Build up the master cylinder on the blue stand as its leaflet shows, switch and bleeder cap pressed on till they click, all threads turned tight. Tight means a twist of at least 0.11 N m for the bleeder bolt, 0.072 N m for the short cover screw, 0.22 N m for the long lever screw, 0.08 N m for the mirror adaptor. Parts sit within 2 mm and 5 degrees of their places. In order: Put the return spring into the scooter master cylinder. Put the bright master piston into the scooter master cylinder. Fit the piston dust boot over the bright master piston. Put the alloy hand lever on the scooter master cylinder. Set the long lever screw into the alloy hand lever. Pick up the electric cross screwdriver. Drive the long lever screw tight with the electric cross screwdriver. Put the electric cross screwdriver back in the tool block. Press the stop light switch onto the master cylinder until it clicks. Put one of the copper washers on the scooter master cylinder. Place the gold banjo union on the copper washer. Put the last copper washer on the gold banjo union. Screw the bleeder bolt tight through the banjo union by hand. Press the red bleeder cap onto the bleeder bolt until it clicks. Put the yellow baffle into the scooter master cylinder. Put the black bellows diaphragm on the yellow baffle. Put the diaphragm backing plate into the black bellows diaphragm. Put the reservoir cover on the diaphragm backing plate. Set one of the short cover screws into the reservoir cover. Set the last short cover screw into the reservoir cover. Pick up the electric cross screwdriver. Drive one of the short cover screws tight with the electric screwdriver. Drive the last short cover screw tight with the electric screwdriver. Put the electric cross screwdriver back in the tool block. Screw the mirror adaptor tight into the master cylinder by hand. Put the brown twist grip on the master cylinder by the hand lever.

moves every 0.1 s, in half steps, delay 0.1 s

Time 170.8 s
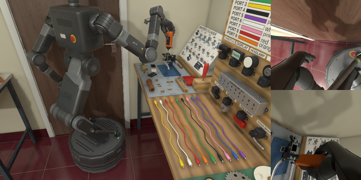C531 R562588585545587480536503593035t522521624i521572626m504571625r488570621l472566609e519602524 L346734570538583459571445455096t515512623i521394624m504394625r487393622l472396602e326612544

R497494504502498499500
Rt501537486
hold
Rt500537486
hold
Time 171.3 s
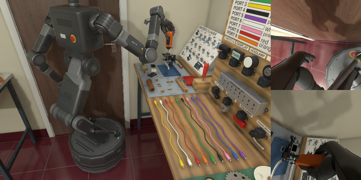C531 R562588584545587480535503594035t521521624i520572626m503571625r488570621l472566609e518602524 L346734570538583459571445455096t515512623i521394624m504394625r487393622l472396602e326612544

R500494504502502499500t499536486
hold
hold
Rt498536487m501490497
